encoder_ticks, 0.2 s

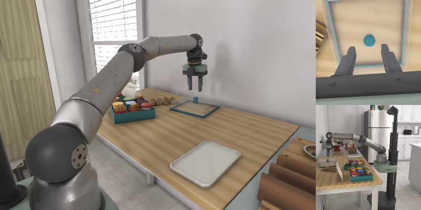R joints 148 -60 122 42 49 86 -12, 732 169 111, 13 1 -99, 16 -99 1, 44. Torso joints 425. Base. Camera -39 -409 339, 63 71 -31, 74 -67 -1
3729,1361,3433,2527,2605,3028,1911,44,425,0,0,2048

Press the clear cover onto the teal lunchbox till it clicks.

3737,1354,3437,2518,2611,3022,1911,44,425,0,0,2048
